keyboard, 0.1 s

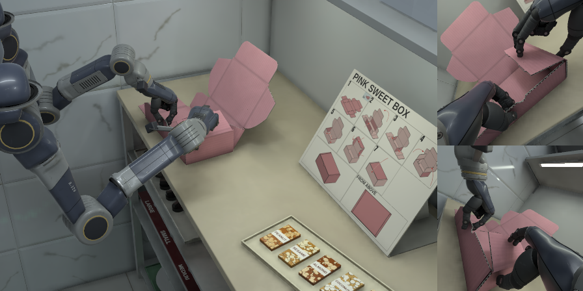R -56 898 1481, 7 84 54, 22 -54 81, 73, tips 15 3 124, 24 91 125, 6 91 125, -10 40 66, -21 39 59. L -163 928 1583, -5 100 -3, -93 -5 -35, 0, tips 16 -38 124, 23 -51 125, 6 -49 124, -10 -43 56, -22 -42 50. Base. Camera 984, 0 54 84, 100 0 0

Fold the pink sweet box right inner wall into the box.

R> x1
